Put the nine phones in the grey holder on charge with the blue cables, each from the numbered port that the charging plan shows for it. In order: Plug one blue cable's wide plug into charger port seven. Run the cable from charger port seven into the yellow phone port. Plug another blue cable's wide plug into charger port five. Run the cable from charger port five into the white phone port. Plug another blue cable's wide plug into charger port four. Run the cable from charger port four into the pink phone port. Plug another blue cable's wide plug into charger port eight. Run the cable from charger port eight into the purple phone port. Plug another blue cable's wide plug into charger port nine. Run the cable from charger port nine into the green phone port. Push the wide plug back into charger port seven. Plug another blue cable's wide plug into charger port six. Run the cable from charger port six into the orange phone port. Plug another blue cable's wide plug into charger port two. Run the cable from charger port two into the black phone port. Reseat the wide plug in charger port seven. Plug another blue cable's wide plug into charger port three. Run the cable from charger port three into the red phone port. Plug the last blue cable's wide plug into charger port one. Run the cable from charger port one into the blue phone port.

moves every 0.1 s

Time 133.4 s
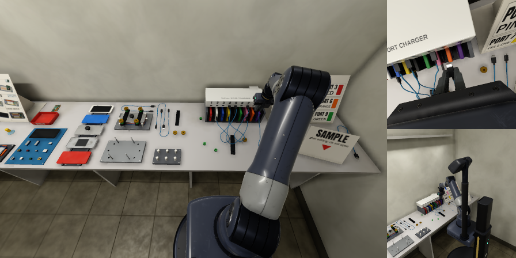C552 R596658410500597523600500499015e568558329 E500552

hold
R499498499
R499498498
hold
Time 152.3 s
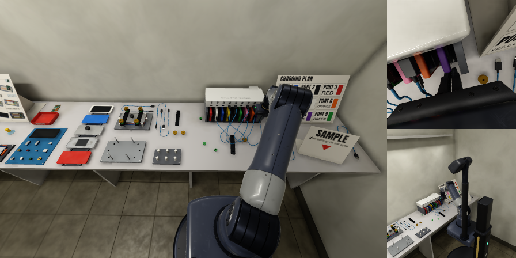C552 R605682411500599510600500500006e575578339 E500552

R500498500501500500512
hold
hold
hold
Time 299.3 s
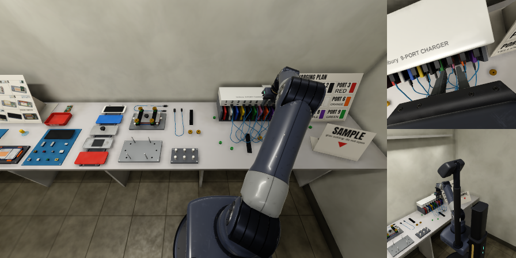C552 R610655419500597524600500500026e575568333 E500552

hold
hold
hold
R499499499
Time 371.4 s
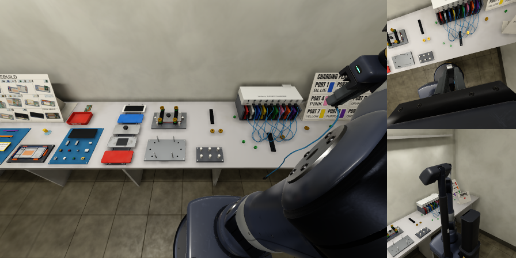C552 R595568329499596527600500504015e533526257 E500552

hold
hold
hold
hold
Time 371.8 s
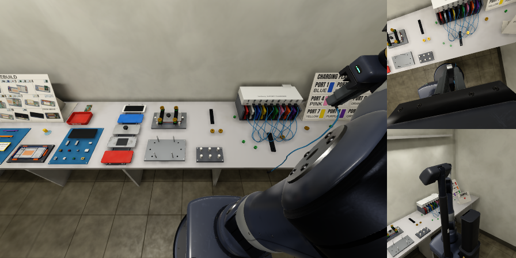C552 R595568329499596527600500504015e533526257 E500552

hold
hold
hold
R500501500
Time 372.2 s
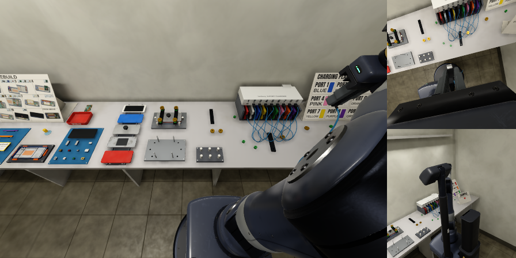C552 R595568329499596527600500504015e533526257 E500552

R500505500
R500510500
R500518500
R500525500
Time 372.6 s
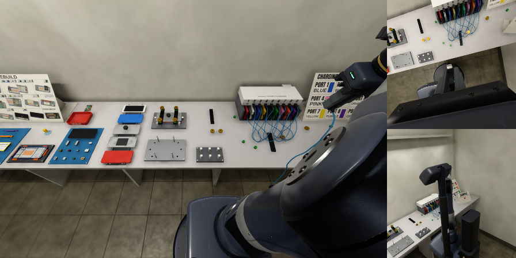C552 R595572329498596527600500504015e533526257 E500552

R500533502500499500500
R500539505
R500545510
R500548515500500499500
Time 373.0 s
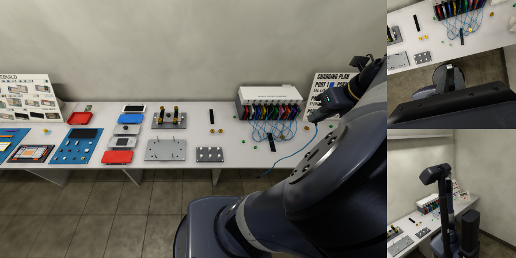C552 R595590331498596527600500505015e534526258 E500552

R499549521
R499548527499500500500
R498545534
R497541540499500500500
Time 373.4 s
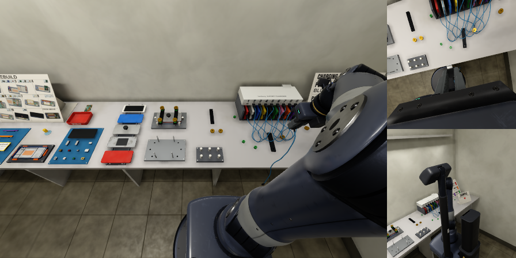C552 R594611343498597526600500505015e543525267 E500552

R496539546499500499500
R496537551499500500500
R496534553499500500500
R496532553499500500500
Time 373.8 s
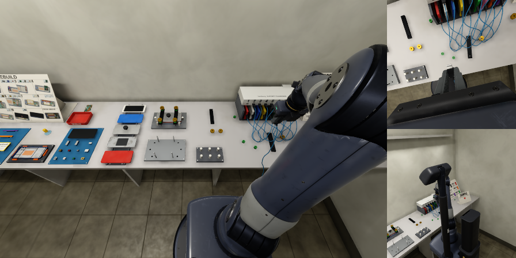C552 R592628364499597523600500506015e555529287 E500552

R497530553499501500500
R498529553498501500500
R501527552497501501500
R503525551497501501500
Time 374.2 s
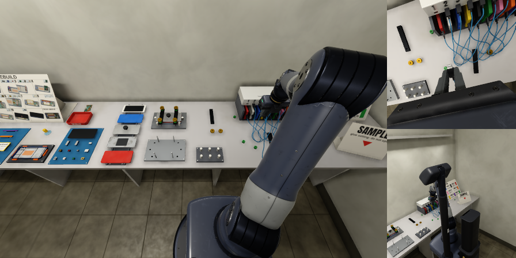C552 R591641386498598519600501504015e562540309 E500552

R505525549497501501500
R506523544496501501500
R508519538496501501500
R508515532496501501500
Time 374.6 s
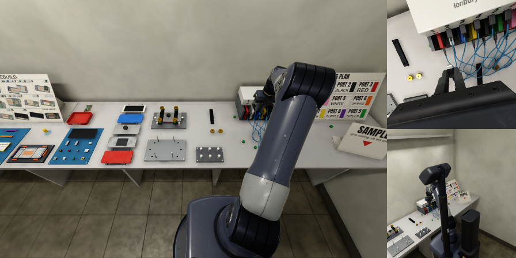C552 R593652406497599512600503503015e567557327 E500552

R507512525497501502500
R506510519498501501500
R504507513499501501500
R502504509499500500500
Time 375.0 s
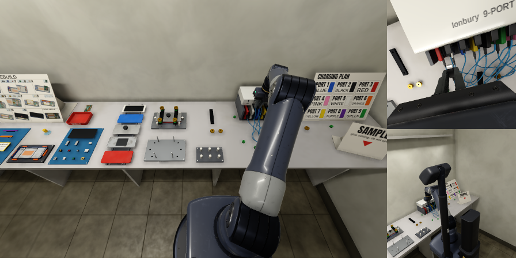C552 R596657415495600508600505501015e570569336 E500552

hold
R500500500500500500500
hold
hold
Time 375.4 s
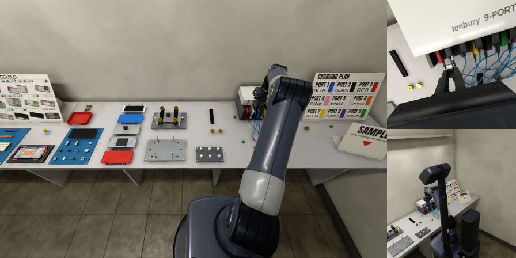C552 R596657416495600507600505501015e570571337 E500552

hold
hold
R500498499
hold
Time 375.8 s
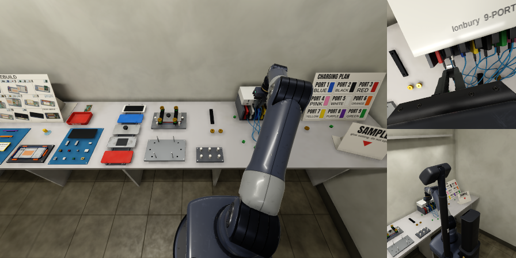C552 R596657416495600507600505501015e570571337 E500552

hold
hold
hold
hold
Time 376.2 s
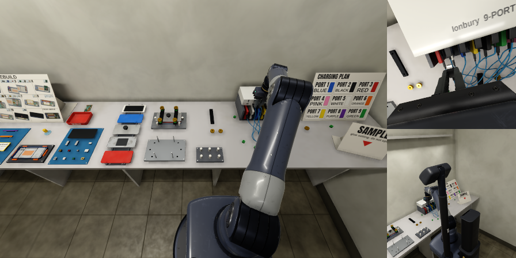C552 R596657416495600507600505501015e570571337 E500552

hold
hold
R497499499
R494499498
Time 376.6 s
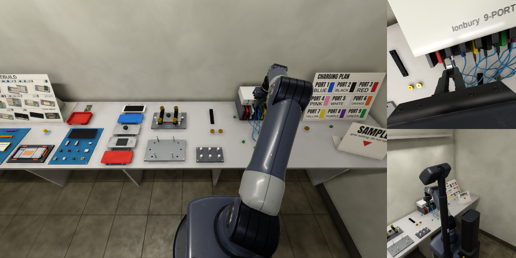C552 R596657416495600507600505501015e570570337 E500552

R489499498
R485499499
R484499499
R485499498
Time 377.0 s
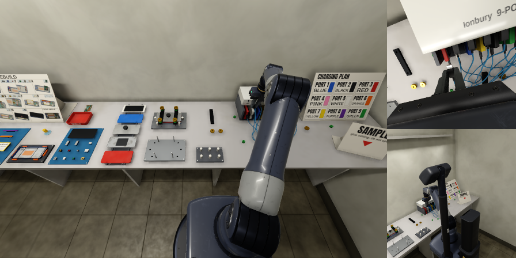C552 R590657416495600507600505501015e567568337 E500552

R487499499500501501500
R492500499
R497500499
R499499499
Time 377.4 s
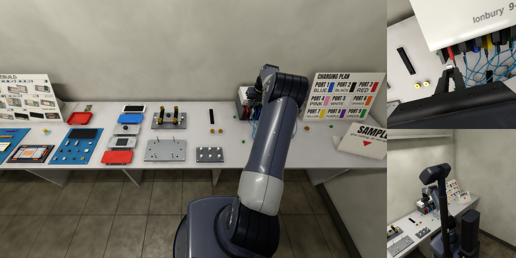C552 R586657416494600507600506500015e565567337 E500552

hold
hold
R500502501
R501506505
R502511509
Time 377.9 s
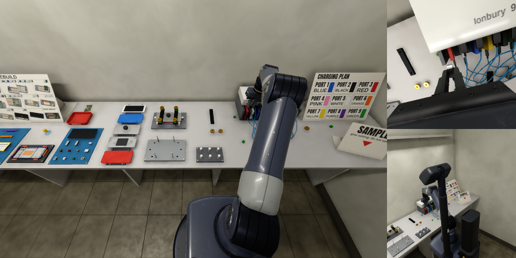C552 R586658416494600507600506500015e565569338 E500552

R502513511501499500500
R501512511
R501509511
R501505509
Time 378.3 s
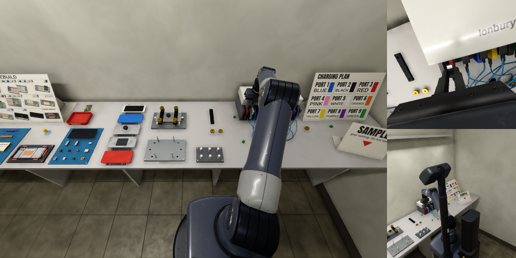C552 R587664422494600508600506501015e566576342 E500552

R500502507
R500499506
R500499505
R500499505
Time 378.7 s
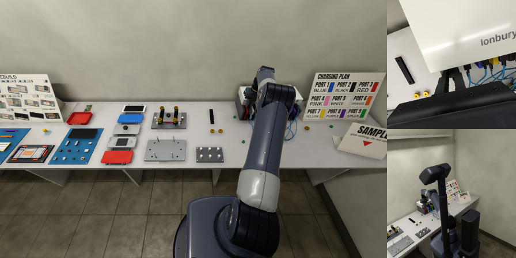C552 R587664425494600508600506501015e566580343 E500552

R500499505
R500498507
R500498508
R500498509
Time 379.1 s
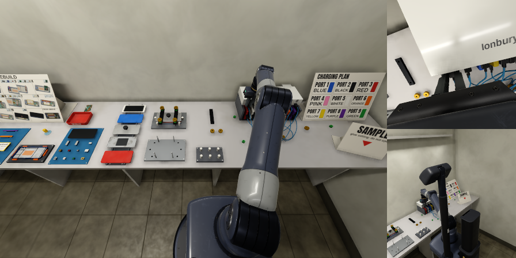C552 R587665427494600506600506501015e566584345 E500552

R500498510
R500498507
R500498507
hold
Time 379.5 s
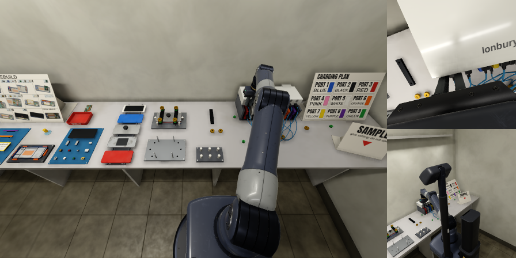C552 R587665428494600505600506501015e567587347 E500552

hold
hold
R499498505
R499499503
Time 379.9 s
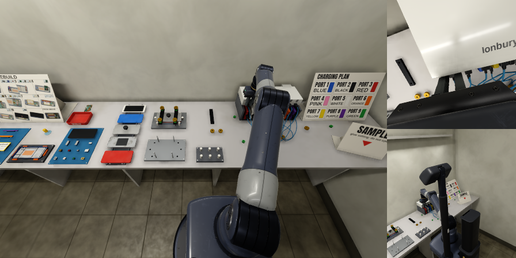C552 R587665428494600506600506501015e566586346 E500552

R499499501
R500498500502500501511
R499498499
hold
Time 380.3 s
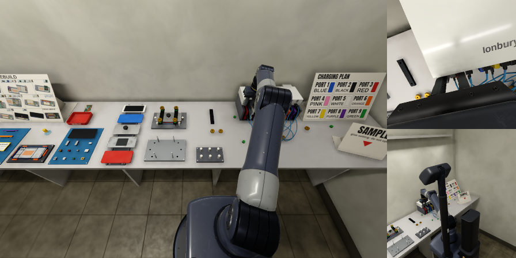C552 R587665428494600508600506501026e567584345 E500552

hold
hold
R501496498
R501493497
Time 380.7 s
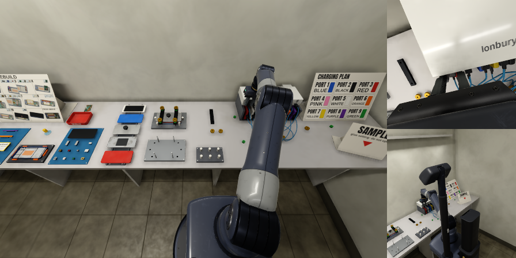C552 R587664427494599508600506501026e567583345 E500552

R500487494500500499500
R499483490500500498500
R499481487500500497500
R500482486500500496500
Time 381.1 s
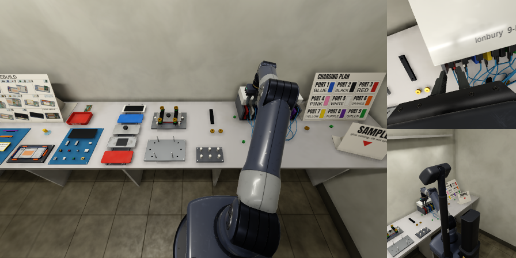C552 R587657423497600508600503501026e565575341 E500552

R500485487500500497500
R500490490500500498500
hold
R500499498
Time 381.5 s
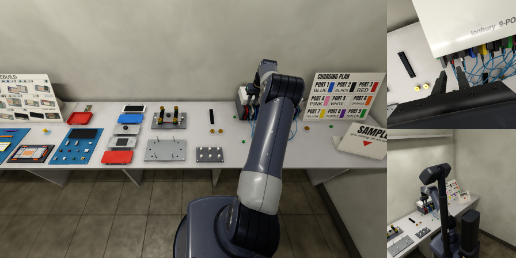C552 R587654420500600508600500501026e564569338 E500552

hold
hold
R502497494500504498518
R504497488499510497500
R506496481499517495500
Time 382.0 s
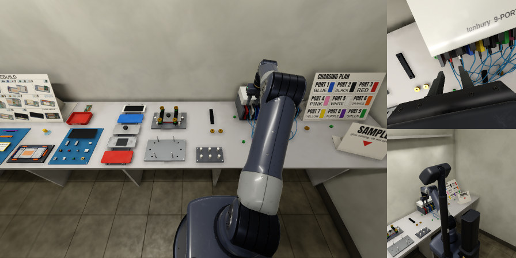C552 R588653418503600507600498494041e563566337 E500552

R509497473498523494500
R512496465496530492500
R515497458494536491500
R516498454492540491500
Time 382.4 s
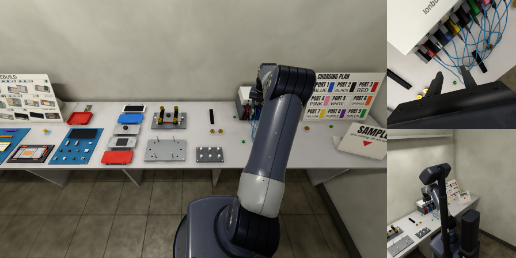C552 R593652403516599497587485452044e562558331 E500552

R517500453490542493500
R517502452489542495500
R515505450488542497500
R514510449488540501500
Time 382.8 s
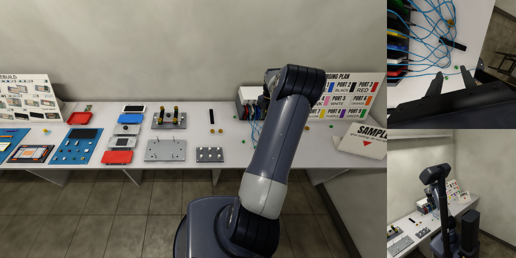C552 R601653382514595471540468414044e566558329 E500552

R512516449490538504500
R511522446491538507500
R509525447493536510500
R508527447496535511500
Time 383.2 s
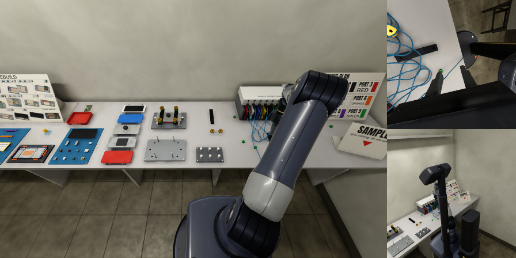C552 R605662360484590459493457410044e579560325 E500552

R508529445497535511500
R507529448499534512500
R507531449501535512500
R504532456503534513500
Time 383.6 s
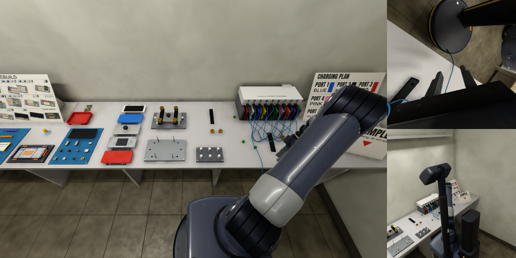C552 R609675337449583476455451425044e596564313 E500552

R501534464506532514500
R498536473509530513500
R495537480511528512500
R494533489511523511500
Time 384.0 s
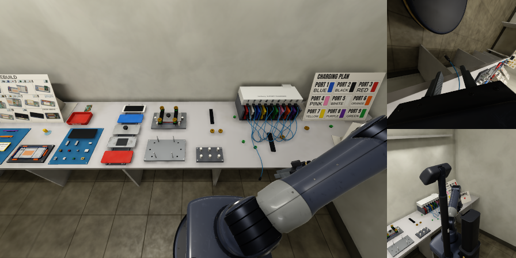C552 R608691325430570514435447445044e614575299 E500552

R494528495511518508500
R495521498509513505500
R496513499506508503500
hold
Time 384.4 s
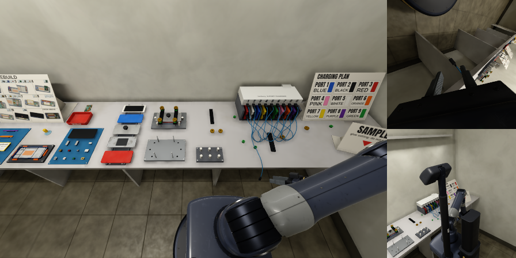C552 R606701323429560538430447453044e622585292 E500552

hold
R499500500500500500500
hold
R499500500501500500484
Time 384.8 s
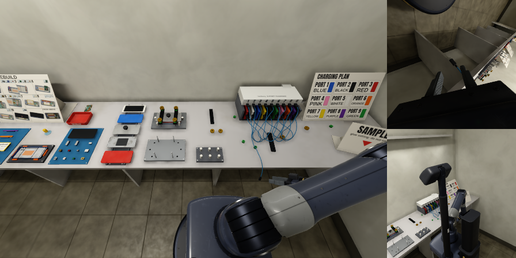C552 R606701323429559538430447453044e622586292 E500552

R497501500504498500500
R495503501509496500500
R492506502517494500500
R488509503523491501500
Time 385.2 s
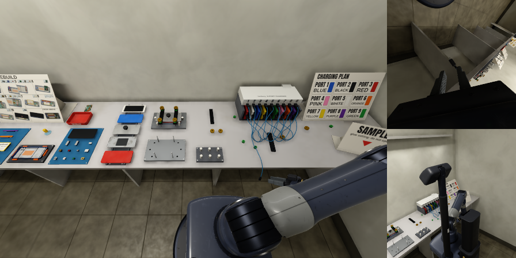C552 R604703324427553543433454442028e624590291 E500552

R487510503526489502500
R487509503525488504500
R490507502519491505500
R493505502512494504500
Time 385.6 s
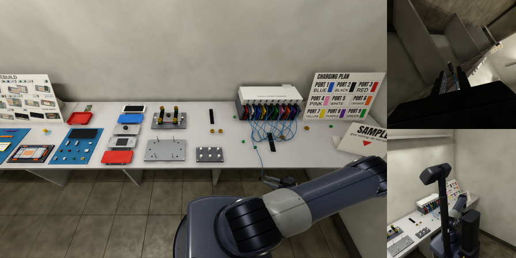C552 R599707325417533546446476420028e627605292 E500552

R497502501505497502500
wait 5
R499500500
hold
hold
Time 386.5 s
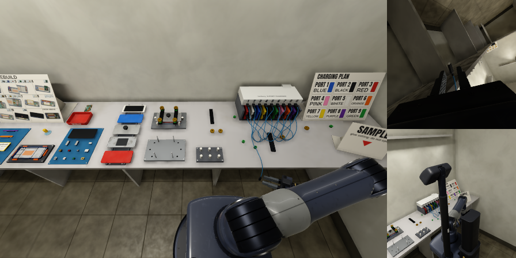C552 R598708325416530545448479417028e627608292 E500552

hold
R496500502501500499497
R493501504
R490503506500500499500
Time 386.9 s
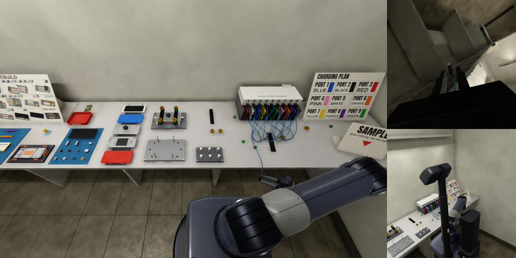C552 R597708326416530545448480417025e627608293 E500552

R488504506
R490503505500501499500
R493501504
R496501502
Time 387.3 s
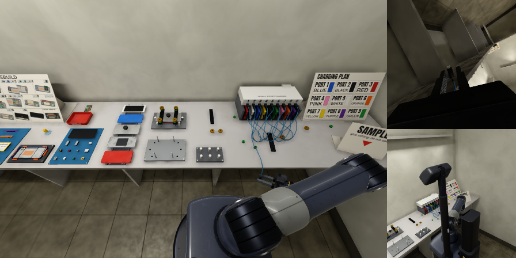C552 R592709329417531546447480417025e626608296 E500552

hold
hold
R500499500500500500475
hold
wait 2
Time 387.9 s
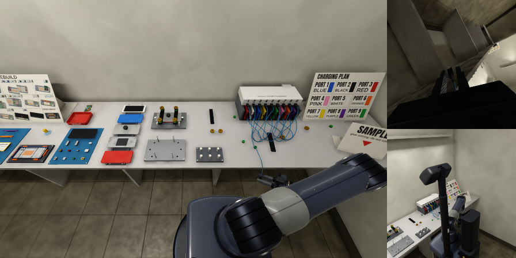C552 R592710329417531546447480417020e626608296 E500552

hold
hold
hold
hold
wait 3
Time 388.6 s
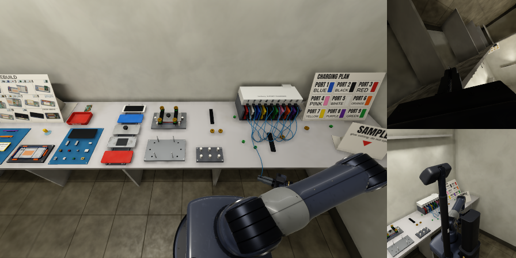C552 R592710329417531546447480417006e626608296 E500552

R499498499498503498500
R499495498496506497500
R500488498492507495500
R500482499486505493500
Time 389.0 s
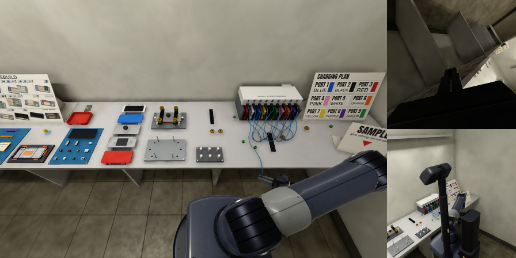C552 R592706328423540549439476424006e625601294 E500552

R499473499479503492500
R499465498474500491500
R500460500471492489500
R501457503470485488500
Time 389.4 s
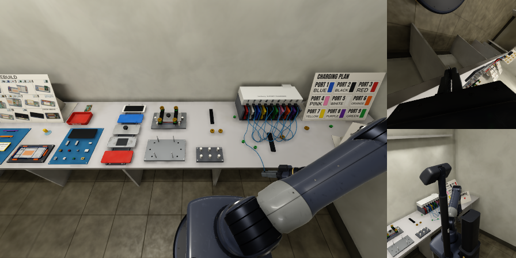C552 R593690328429567523438457434006e613574300 E500552

R502458508473479485500
R505462511479474482500
R508466516487470478500
R510470519493467475500
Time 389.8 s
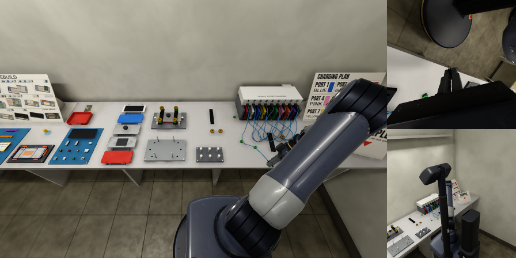C552 R596674334454586478453455424006e591556311 E500552

R510473522499466474500
R512474526504465475500
R513477528507464478500
R513481531509463482500
